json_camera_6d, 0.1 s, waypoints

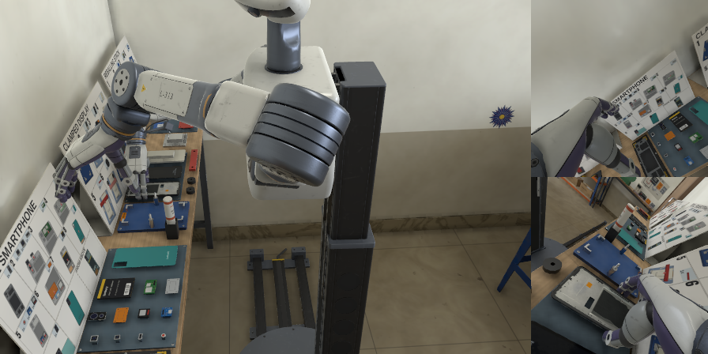R -381 34 1568, 2 85 53, 5 53 -85, 71, tips 15 5 125, 24 91 126, 6 91 125, -10 40 64, -21 39 58. L -294 20 894, 2 84 55, 100 -3 1, 96, tips 15 12 123, 21 -106 124, 4 -106 125, -13 -107 122, -28 -104 102. Base. Camera 902, -2 -84 -55
{"right": {"position": [-0.381, 0.034, 1.568], "rotation": [0.998, -0.042, 0.037, 0.054, 0.531, -0.846], "gripper": 0.071, "thumb": [0.015, 0.005, 0.125], "index": [0.024, 0.091, 0.126], "middle": [0.006, 0.091, 0.125], "ring": [-0.010, 0.040, 0.064], "little": [-0.021, 0.039, 0.058]}, "left": {"position": [-0.294, 0.020, 0.894], "rotation": [-0.022, -0.549, 0.836, 1.000, -0.026, 0.009], "gripper": 0.096, "thumb": [0.015, 0.012, 0.123], "index": [0.021, -0.106, 0.124], "middle": [0.004, -0.106, 0.125], "ring": [-0.013, -0.107, 0.122], "little": [-0.028, -0.104, 0.102]}, "base": [0.000, 0.000, 0.000]}

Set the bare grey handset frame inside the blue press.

{"right": {"position": [-0.380, -0.001, 1.539], "rotation": [0.998, -0.042, 0.037, 0.054, 0.531, -0.846], "gripper": 0.056, "thumb": [0.016, 0.024, 0.124], "index": [0.023, 0.080, 0.126], "middle": [0.006, 0.079, 0.124], "ring": [-0.010, 0.040, 0.059], "little": [-0.020, 0.039, 0.055]}, "left": {"position": [-0.294, 0.020, 0.895], "rotation": [-0.022, -0.549, 0.836, 1.000, -0.026, 0.009], "gripper": 0.096, "thumb": [0.015, 0.012, 0.123], "index": [0.021, -0.106, 0.124], "middle": [0.004, -0.106, 0.125], "ring": [-0.013, -0.107, 0.122], "little": [-0.028, -0.104, 0.102]}, "base": [0.000, 0.000, 0.000]}
